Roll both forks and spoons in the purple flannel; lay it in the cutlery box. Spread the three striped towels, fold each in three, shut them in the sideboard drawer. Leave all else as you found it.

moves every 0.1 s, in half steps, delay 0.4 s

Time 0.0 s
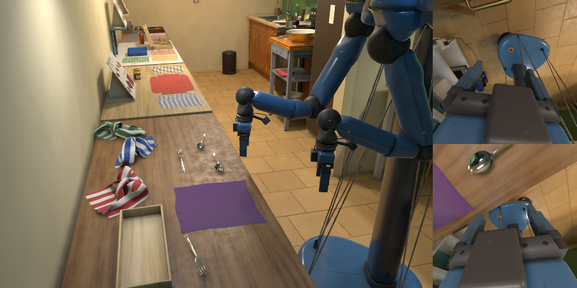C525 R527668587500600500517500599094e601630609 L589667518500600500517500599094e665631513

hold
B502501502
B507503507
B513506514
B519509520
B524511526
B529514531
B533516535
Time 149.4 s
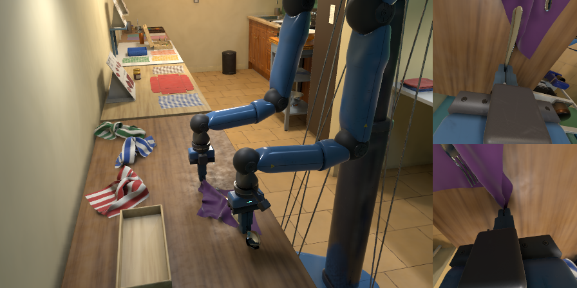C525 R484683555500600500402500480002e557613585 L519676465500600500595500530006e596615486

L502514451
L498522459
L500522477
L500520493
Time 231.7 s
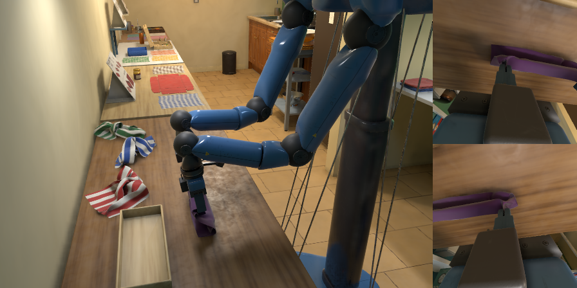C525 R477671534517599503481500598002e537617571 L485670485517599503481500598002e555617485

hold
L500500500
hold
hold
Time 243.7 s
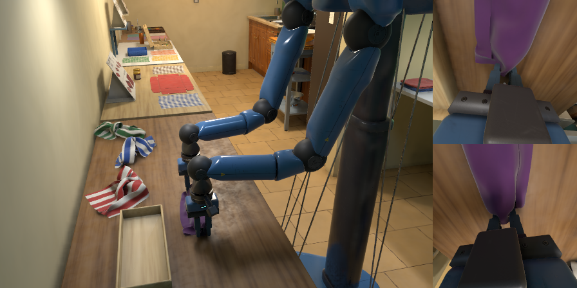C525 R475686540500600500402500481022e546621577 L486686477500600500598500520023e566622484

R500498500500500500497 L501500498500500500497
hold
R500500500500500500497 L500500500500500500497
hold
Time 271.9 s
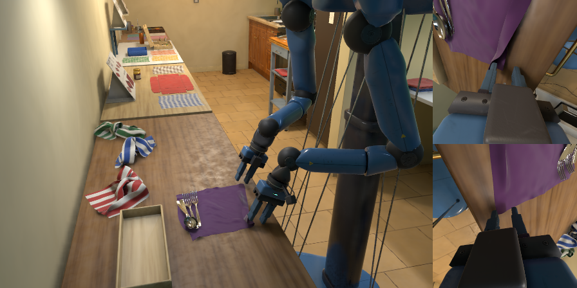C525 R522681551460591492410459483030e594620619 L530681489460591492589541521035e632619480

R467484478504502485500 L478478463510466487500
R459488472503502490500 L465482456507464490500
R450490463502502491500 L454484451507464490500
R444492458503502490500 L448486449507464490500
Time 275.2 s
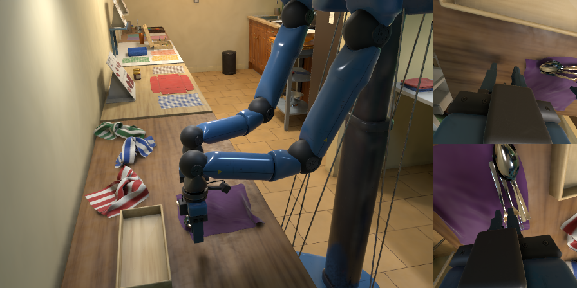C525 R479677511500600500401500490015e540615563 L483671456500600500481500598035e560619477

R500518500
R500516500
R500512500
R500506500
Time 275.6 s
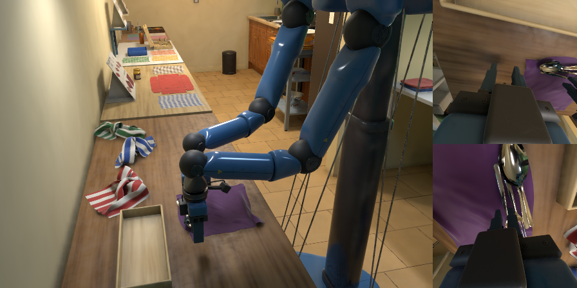C525 R481683510500600500401500485015e540615562 L483671456500600500481500598035e560619477

hold
hold
R500500500500500500496
hold
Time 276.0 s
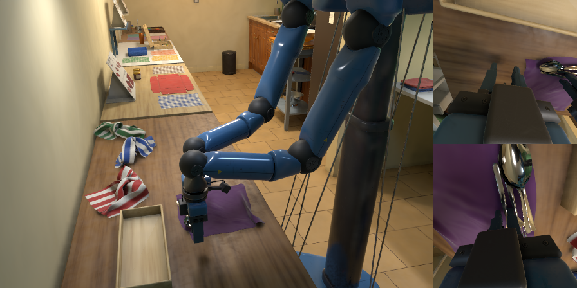C525 R481686510500600500401500485015e540615562 L483671456500600500481500598035e560619477

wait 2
R500498500499500502497
hold
R502500501500500500497
hold
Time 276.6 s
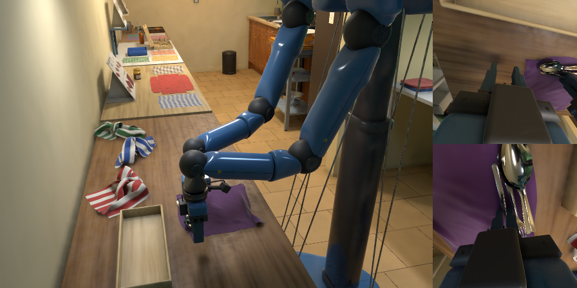C525 R480687510500600500401500485011e540615562 L483671456500600500481500598035e560619477

hold
hold
R503496500
R504494501500498500500
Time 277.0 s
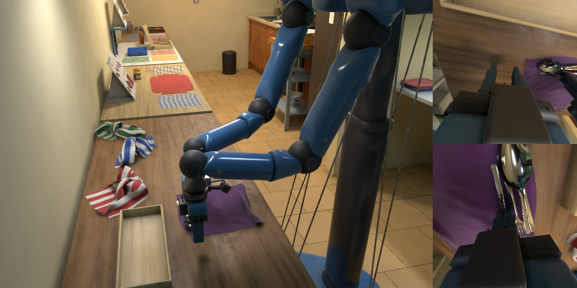C525 R481686510499600500401499485007e540615562 L483671456500600500481500598035e560619477

R507492500500496500500
R511490498500494500500
R514494498500492500500
R517498498500490500500
R516502499500492500500
R512506501500494500500
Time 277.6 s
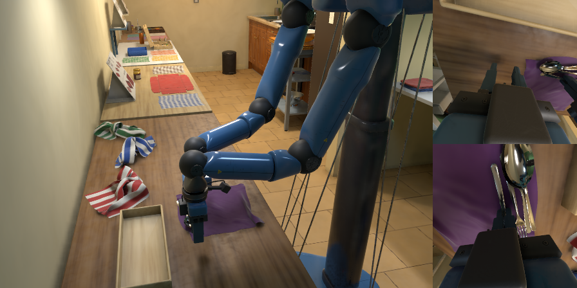C525 R482685510499600500401499483007e541616563 L483671456500600500481500598035e560619477

R507506500
R504504501
R502502501
hold
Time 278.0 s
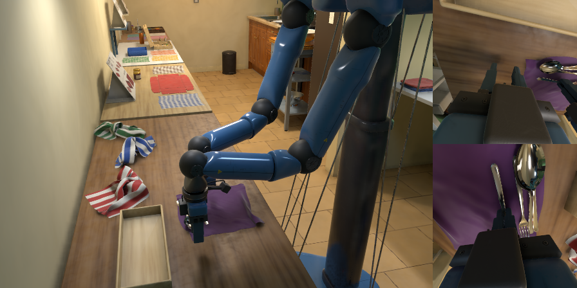C525 R485685509499600500403499477007e543617564 L483671456500600500481500598035e560619477

R500500500
hold
R500500500500500500509
hold
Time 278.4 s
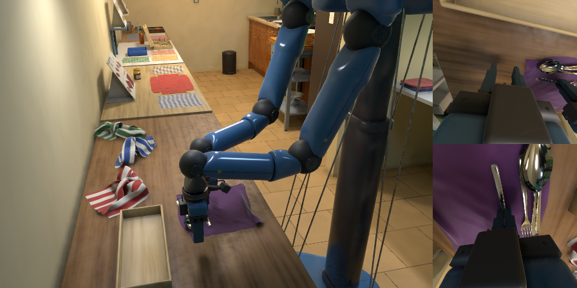C525 R486686510499600500403499476007e544617564 L483671456500600500481500598035e560619477

hold
hold
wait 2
R500492500
R500484500
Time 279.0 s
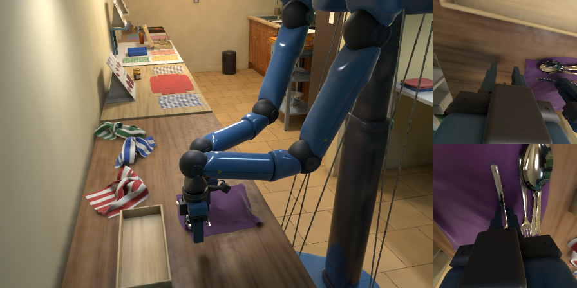C525 R486686510500600500403500476016e544617564 L483671456500600500481500598035e560619477

R500476500
R496472499
R484474495
R470480490
R466492489
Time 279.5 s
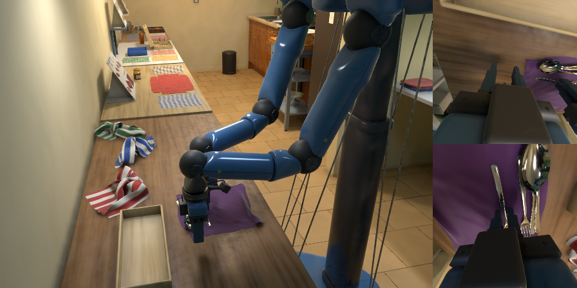C525 R486684510499600500403499476016e544617564 L483671456500600500481500598035e560619477

R470504490
R478508493500498500500
R485508496
R492504497
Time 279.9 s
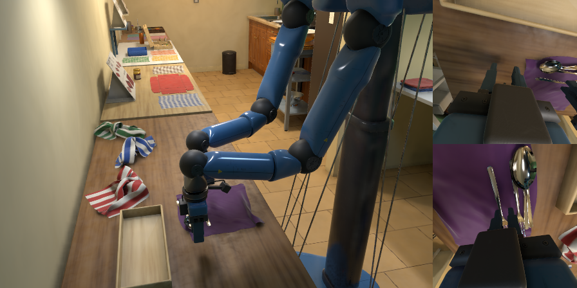C525 R482679509499600500403499476016e541616562 L484671456500600500481500598035e560619477

hold
hold
R502504501
R502508501
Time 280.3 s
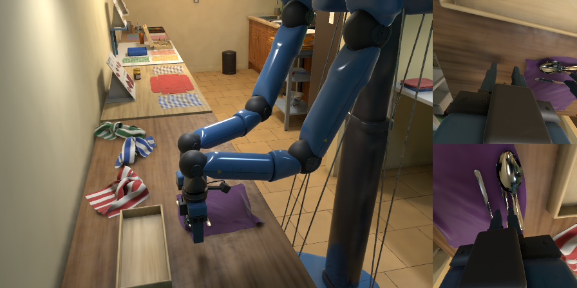C525 R477681507500600500403500475016e536612559 L483671456500600500481500598035e560619477

R502510501
R500512500
R500514500
R500514500
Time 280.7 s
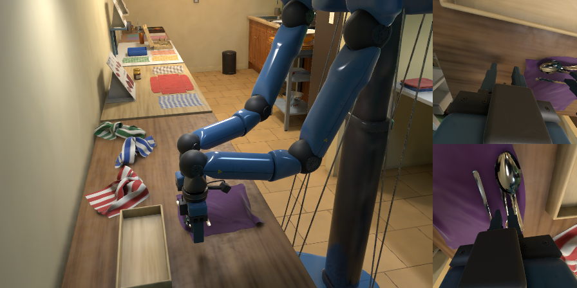C525 R477682507500600500403500475016e536612559 L483671456500600500481500598035e560619477

R500510500
R502506501
R500504500
hold
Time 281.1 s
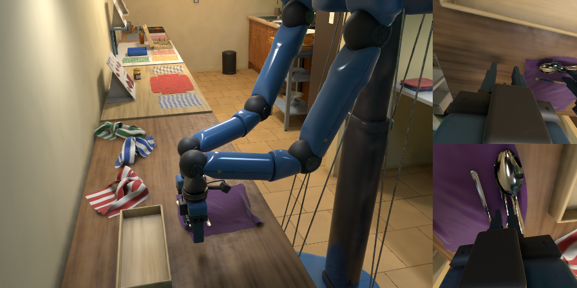C525 R477685507500600500403500475016e536612559 L483671456500600500481500598035e560619477

hold
hold
hold
hold
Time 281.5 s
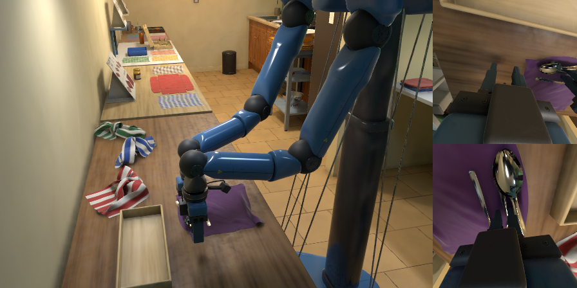C525 R477686507500600500403500475016e536612559 L483671456500600500481500598035e560619477

R502498501500500500496
hold
R500500500
R500500500500500500497
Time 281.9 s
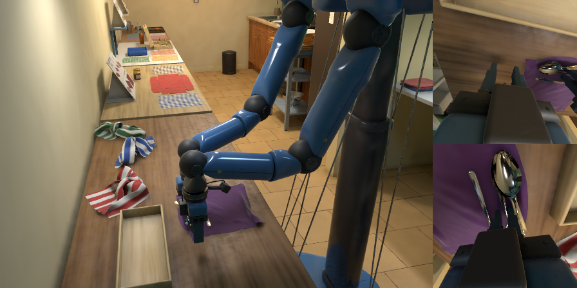C525 R476686507500600500403500475016e536612559 L483671456500600500481500598035e560619477

hold
R501500498500500500497
hold
hold
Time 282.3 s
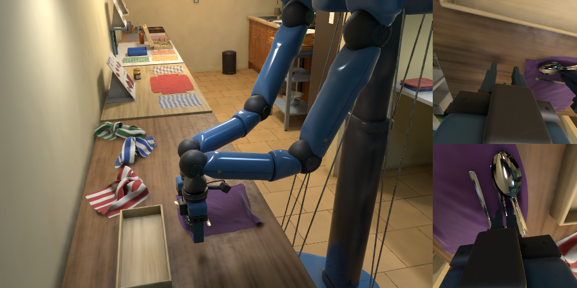C525 R477686507500600500403500475008e536612559 L483671456500600500481500598035e560619477

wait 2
R503500502
R506498502
R510496503
R513494502
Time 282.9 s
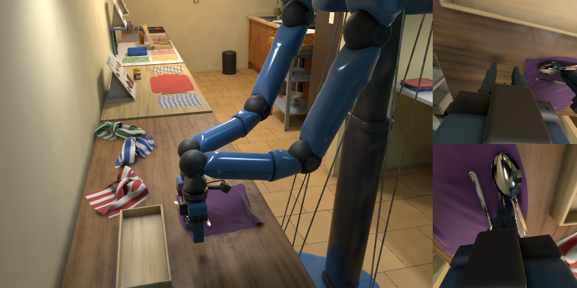C525 R477686507500600500403500475007e536612559 L483671456500600500481500598035e560619477

R513488502
R510484503
R509484502
R510486503
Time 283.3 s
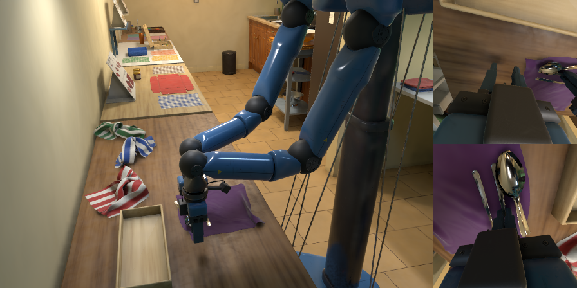C525 R478686507500600500403500475007e537612559 L483671456500600500481500598035e560619477

R515488506
R518492509
R517500508
R514506505
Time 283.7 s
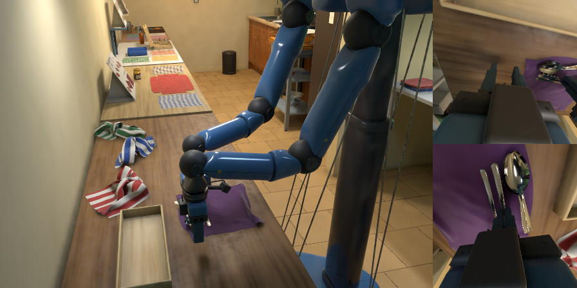C525 R480682508499600500403499475007e539614561 L483671456500600500481500598035e560619477

R508510503
R503512502
R502510501
R500508500
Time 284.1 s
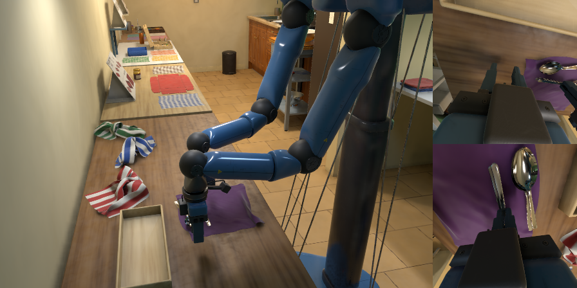C525 R484681509500600500403500475007e542616563 L483671456500600500481500598035e560619477

hold
hold
hold
R500500500500500500515
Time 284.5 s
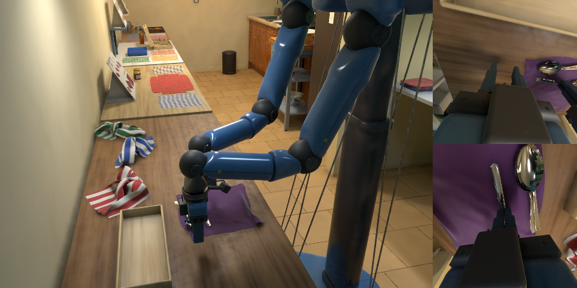C525 R485684509500600500403500475007e543617564 L483671456500600500481500598035e560619477

hold
hold
hold
hold
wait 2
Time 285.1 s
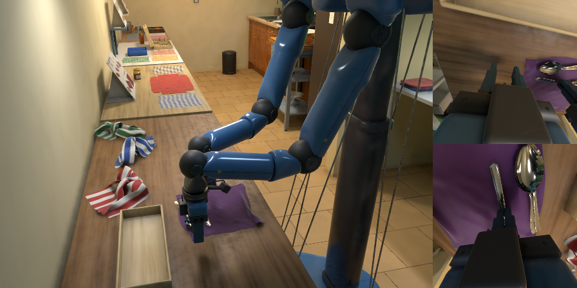C525 R485684509500600500403500475012e543617564 L483671456500600500481500598035e560619477

hold
R502494501
R502488501
R500480500500502500500
R498476499
R492476494500498500500
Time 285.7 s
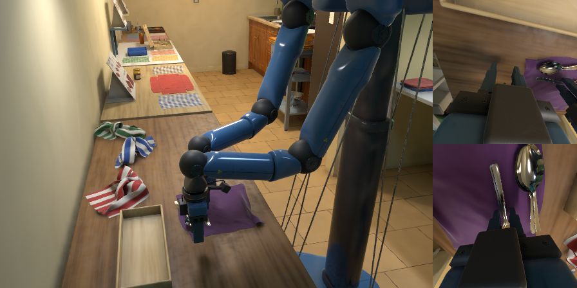C525 R485684509500600500403500475022e543617564 L483671456500600500481500598035e560619477

R484480488500496500500
R475486484500496500500
R469490482500496500500
R468494483500496500500
